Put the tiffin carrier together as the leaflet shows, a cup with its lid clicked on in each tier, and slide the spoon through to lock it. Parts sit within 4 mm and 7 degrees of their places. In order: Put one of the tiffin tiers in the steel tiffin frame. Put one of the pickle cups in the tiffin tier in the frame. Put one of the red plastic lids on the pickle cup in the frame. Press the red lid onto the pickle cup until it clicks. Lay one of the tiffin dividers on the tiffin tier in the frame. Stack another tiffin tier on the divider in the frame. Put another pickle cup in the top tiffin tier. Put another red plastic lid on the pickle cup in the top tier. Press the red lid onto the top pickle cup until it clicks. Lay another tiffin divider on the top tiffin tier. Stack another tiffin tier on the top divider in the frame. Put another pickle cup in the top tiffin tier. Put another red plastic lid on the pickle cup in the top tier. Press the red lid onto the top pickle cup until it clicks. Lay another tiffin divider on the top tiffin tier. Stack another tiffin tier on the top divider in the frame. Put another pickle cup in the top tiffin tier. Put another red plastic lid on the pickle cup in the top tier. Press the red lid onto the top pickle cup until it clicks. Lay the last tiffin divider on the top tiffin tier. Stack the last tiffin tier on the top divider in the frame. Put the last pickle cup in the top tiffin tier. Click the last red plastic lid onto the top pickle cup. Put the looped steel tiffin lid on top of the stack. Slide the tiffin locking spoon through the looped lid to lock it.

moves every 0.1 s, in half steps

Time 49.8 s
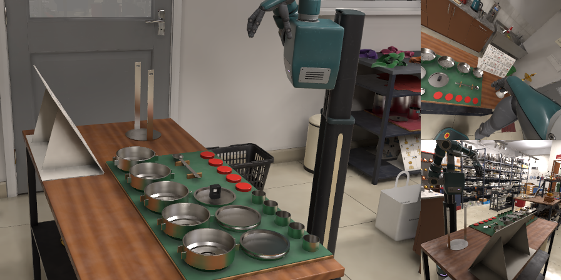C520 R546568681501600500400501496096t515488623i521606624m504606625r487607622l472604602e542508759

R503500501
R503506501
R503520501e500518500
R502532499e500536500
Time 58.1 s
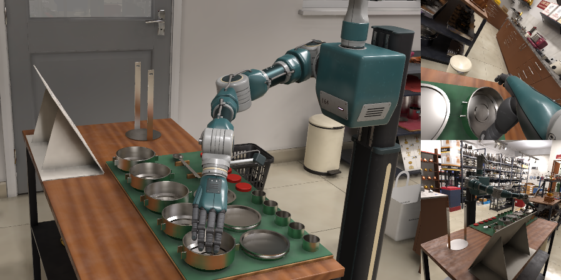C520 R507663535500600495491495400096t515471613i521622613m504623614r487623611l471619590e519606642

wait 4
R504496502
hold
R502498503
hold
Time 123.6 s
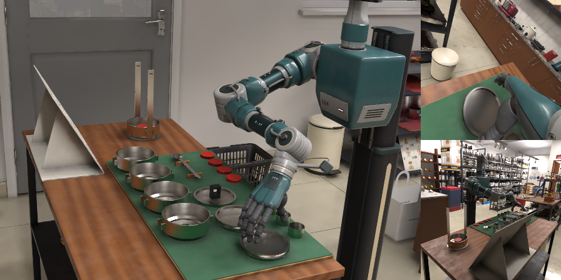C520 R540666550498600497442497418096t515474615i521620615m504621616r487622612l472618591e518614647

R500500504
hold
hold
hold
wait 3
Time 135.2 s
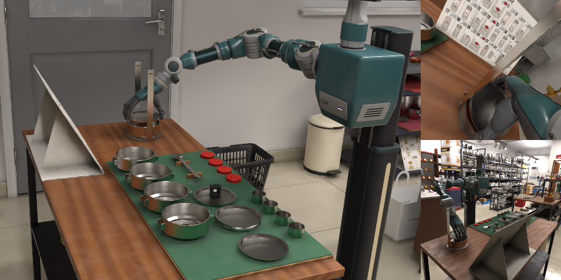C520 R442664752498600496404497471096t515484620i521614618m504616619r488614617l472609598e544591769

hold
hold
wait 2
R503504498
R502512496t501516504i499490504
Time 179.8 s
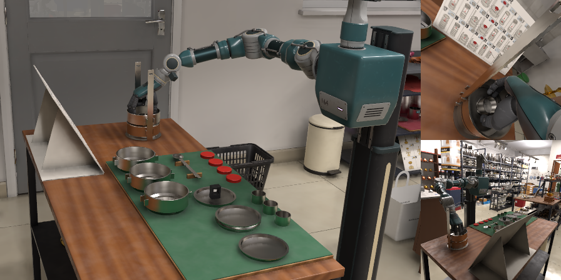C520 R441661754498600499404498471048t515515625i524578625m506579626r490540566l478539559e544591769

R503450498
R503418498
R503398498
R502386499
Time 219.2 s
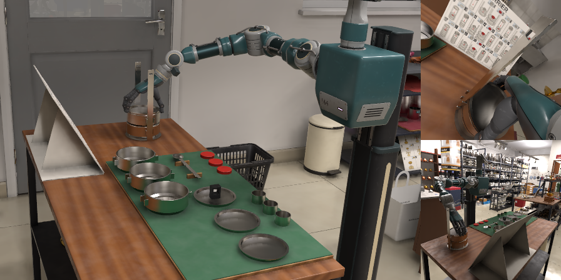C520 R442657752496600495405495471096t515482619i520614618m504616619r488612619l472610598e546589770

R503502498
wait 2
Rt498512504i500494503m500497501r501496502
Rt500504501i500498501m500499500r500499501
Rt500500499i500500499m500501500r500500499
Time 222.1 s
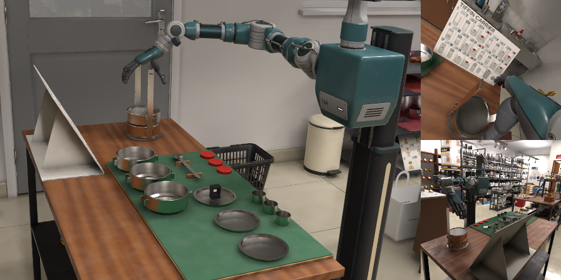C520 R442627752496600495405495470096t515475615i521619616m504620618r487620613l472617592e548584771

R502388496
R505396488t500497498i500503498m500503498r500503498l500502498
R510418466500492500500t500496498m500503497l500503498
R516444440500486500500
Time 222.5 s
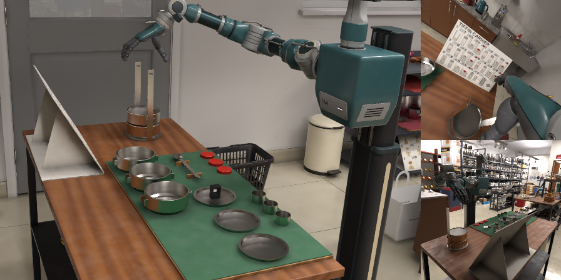C520 R443607747496600494406494467096t515472614i521622614m504622615r487623611l471619590e544588769

R521470413500478500500i500501499
R524488395501474502500
R527498387501472502500e483510491
R527500387500472500500
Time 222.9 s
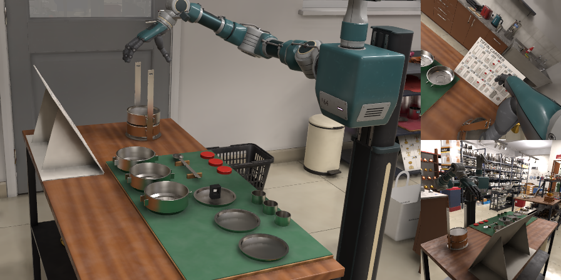C520 R448605726496600495414494450096t515471613i521622613m504623615r487623611l472618591e541590767

R527506387500472500500e473516486
R526512390500472500500e471514482
R527518392498472501500e472520479
R527526392498472501500e471524478
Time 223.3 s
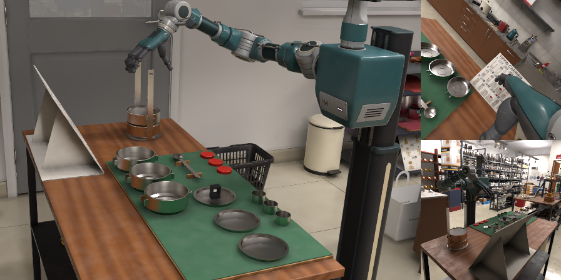C520 R453608702497600494426494433096t515471613i521622613m504623615r487623611l472618591e535594763

R525534393500472500500
R523536394500474500500
R524540395500474500500
R527542396498474501500
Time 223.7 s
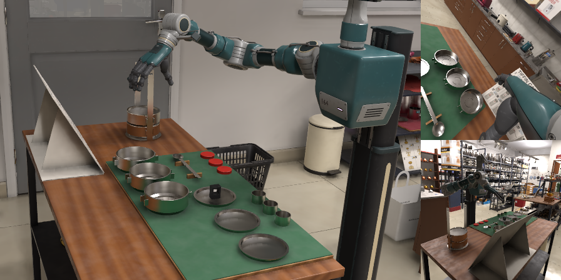C520 R458616680498600494440494420096t515471613i521622613m504623615r487623611l472618591e527600756

R527542396498474501500
R525542397500474500500
R523542396501474502500
R524542395501474502500
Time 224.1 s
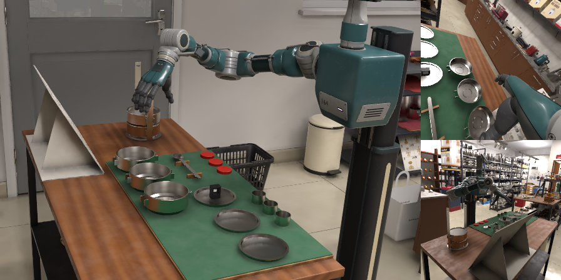C520 R463626658499600495457495410096t515471613i521622613m504623615r487623611l472618591e519608745

R525542397498474501500
R525542397498474501500
R525542397501474502500e470526432
R525542397501474502500
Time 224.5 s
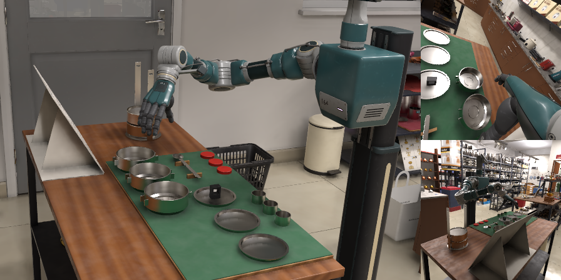C520 R468635637499600495475495403096t515471613i521622613m504623615r487623611l472618591e512615731

R525540397499474503500
R525542397498474501500
R525542397500474500500
R525544400501476502500
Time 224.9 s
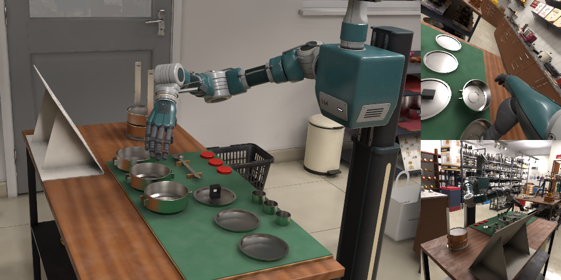C520 R473644615500600495494495400096t515471613i521622613m504623615r487623611l472618591e508621713

R523548412499478503500
R517554430498482501500
R511556456500488500500
R507552477
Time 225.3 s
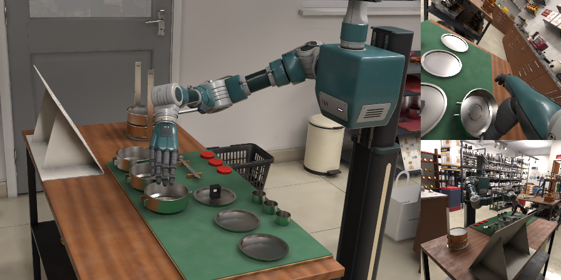C520 R476656602501600495506495400096t515471613i521622613m504623615r487623611l472618591e507625700

R505536493
R503520498498500501500
hold
hold
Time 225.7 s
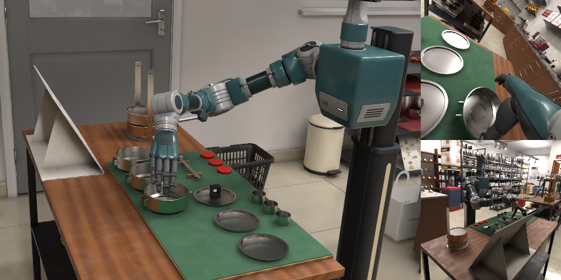C520 R476660601500600494506494400096t515471613i521622613m504623615r487623611l472618591e509628699

hold
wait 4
R503512501
R501524502
R502530503
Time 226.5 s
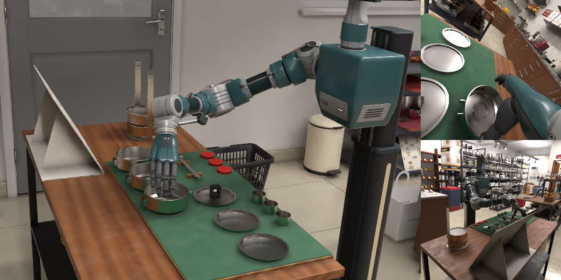C520 R475663602500600494506494400096t515471613i521622613m504623615r487623611l472618591e509629699

R503526501
R503526501
R502522499
R502512499
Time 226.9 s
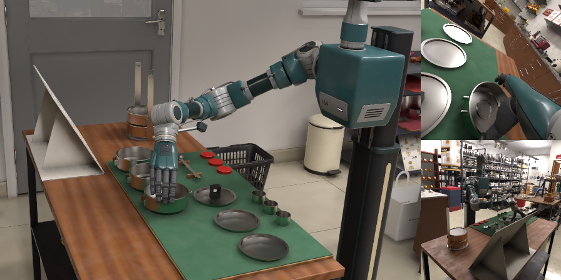C520 R475668602500600494506494400096t515471613i521622613m504623615r487623611l472618591e510631700

hold
hold
Rt500506503i500495504m500495504r500494504l500494505
Rt500512507i500489508m500489508r500488508l500489509
Rt500511507i500488508m500488508r500488508l500490508
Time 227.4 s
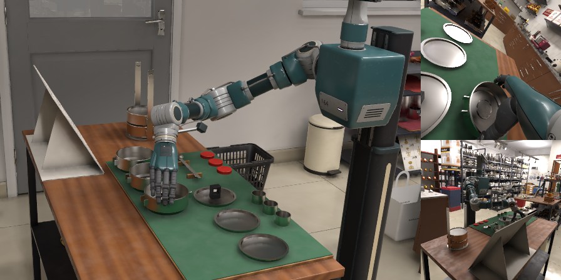C520 R475668602500600494506494400096t515476616i521618617m504618619r487617615l472610598e511631700

Rt500504502i500495503m500499500r500496503l499500500
Rt500502500i500498500m500501497l500504497
Rt500504500i500498499r500501499
Rt499510503i500492503m500494502r500497501l500498501
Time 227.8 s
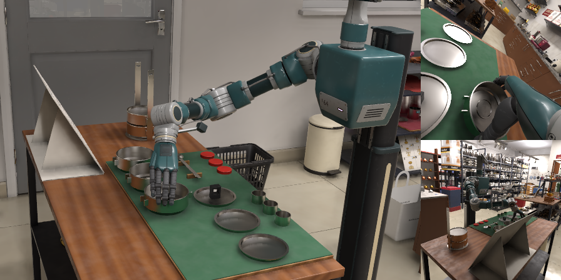C520 R475668602500600494506494400096t515478618i521615618m504617618r487613618l472608600e511631700

Ri500491504
Rt500509503i499491504m500494503
Rt500510504i499491504
Rt499511504i499490504
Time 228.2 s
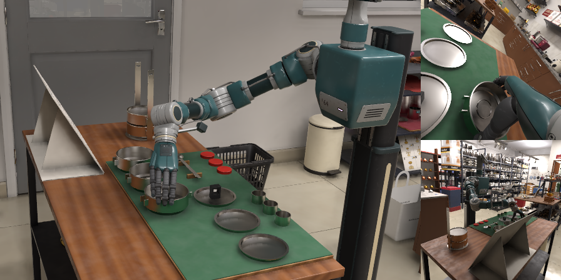C520 R475668602500600494506494400096t516481619i521615619m504615620r487612619l473603603e511631700

Rt499512504r501497501
R502498499t499513504i499489504m501494502
R502480499
R503454501t498514504i499487505m500493502r501496501e488476503
R502422503t498516504
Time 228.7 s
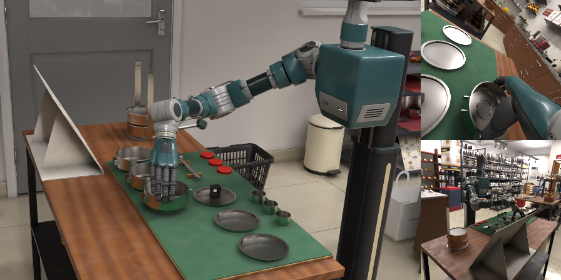C520 R475664602500600494506494400096t516481619i521614620m504615621r487612619l473603603e509629700

R501404513501504502500
R493404536500512500500t498518504i499486504m501492501
R486418564500520500500
R484434584500526500500t498519504i499484505m501491502r501495502
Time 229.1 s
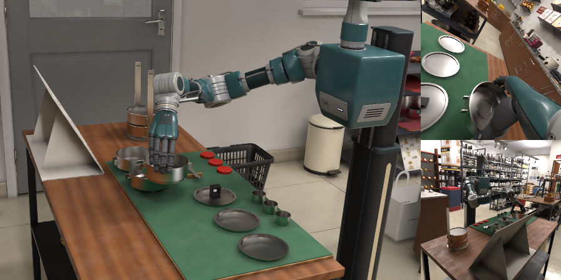C520 R474646610500600494498494400096t516482620i521615619m504615620r487612619l473603603e507622707

R483446593500528500500t497520504i499483505
R482452596500530500500
R482452596500530500500t497521505i499482506m501490503r501493502
R481452594500530500500e520466578
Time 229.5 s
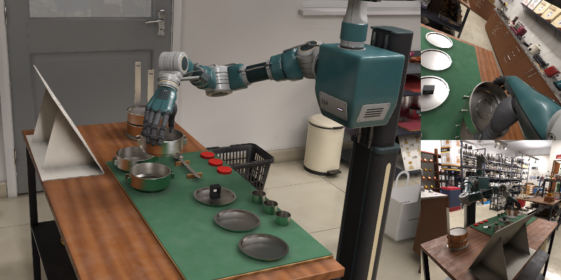C520 R469635630498600494476494403096t516482620i522614619m504615621r487612619l473603603e510617724

R481452594500528500500
R480452597500528500500
R482452596502530499500
R482452596502530499500
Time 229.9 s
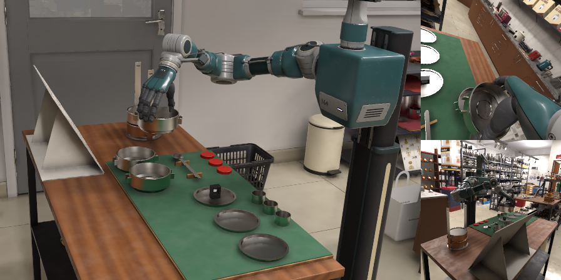C520 R464625651497600495456494410096t515481619i522614620m504615621r487612619l473603603e516610740

R481450594500530500500
R482452596500530500500
R482452596502528499500
R482452596503528501500
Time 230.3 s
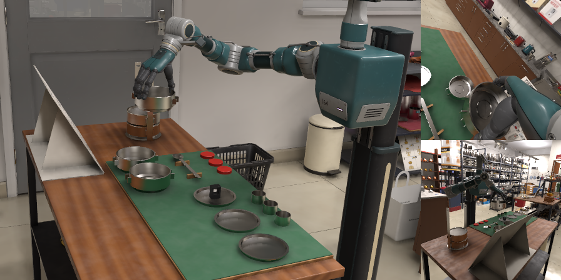C520 R460615672497600495438494422096t515481619i522614620m504615621r487612619l473603603e523603751

R479452595501530502500
R480452597500530500500i498484505m500491502r501493502
R482454596500530500500
R480456597501530502500
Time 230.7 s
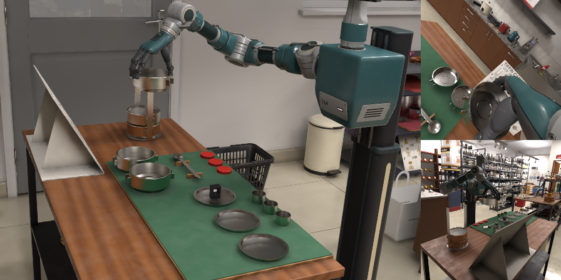C520 R455606693496600496422494438096t515481619i521614620m504615621r487612619l473603603e530597759

R481462599501530502500
R481468602500532500500
R480476604502532499500
R480484604503532501500
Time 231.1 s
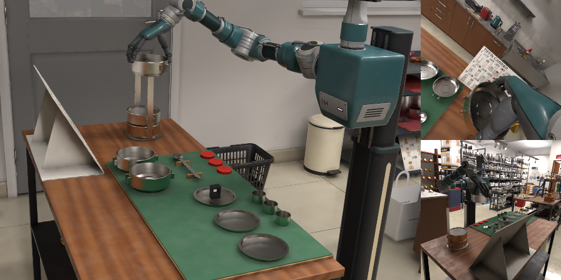C520 R450599714495600497410494457096t515481619i521614620m504615621r487612619l473603603e536592764

R480490604501532502500
R481494606501532502500
R480496604501532502500
R480498597500532500500t498521505r501492503
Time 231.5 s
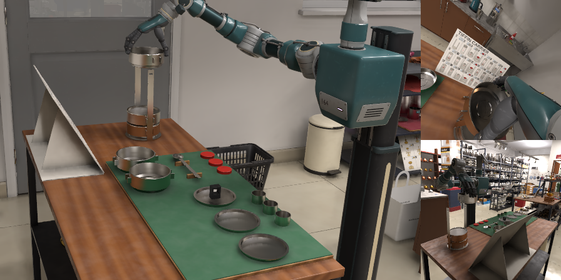C520 R445598737494600498402494479096t515481619i521614620m504615621r487612619l472604603e541589767

R483502589502528499500
R489512564503520501500r501491503
R494522538503512501500m501492501r502490503
R500522516
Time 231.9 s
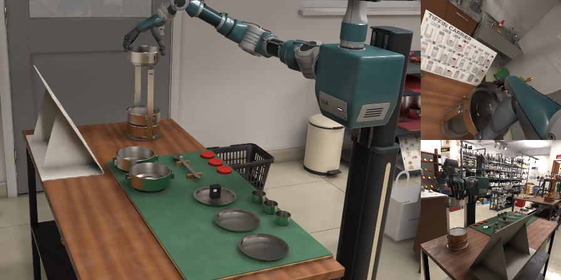C520 R442601752494600500400494495096t516481619i521614620m504614621r487611620l472604602e542589768

R502512503500502500500
R503504498
hold
R503498498501500502500t497520505
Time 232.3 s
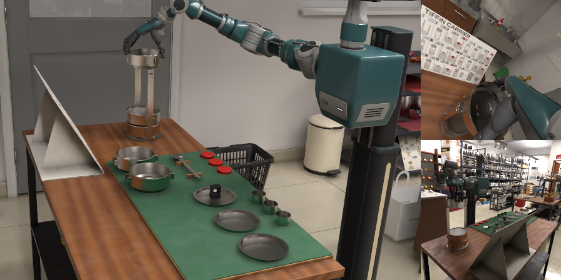C520 R441604753495600500400495496096t516481619i521614620m504614621r487611620l472604602e543588768

hold
hold
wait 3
R503498498
R503500498498500501500
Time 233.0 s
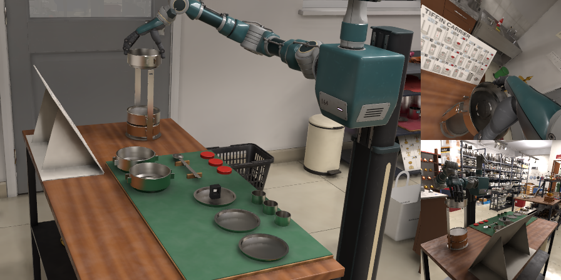C520 R441604752494600500400494496096t516481619i521614620m504614621r487611620l472604602e544588769

R505502497
R503506498498500501500
R503508498t496520505r501489503
R503508498
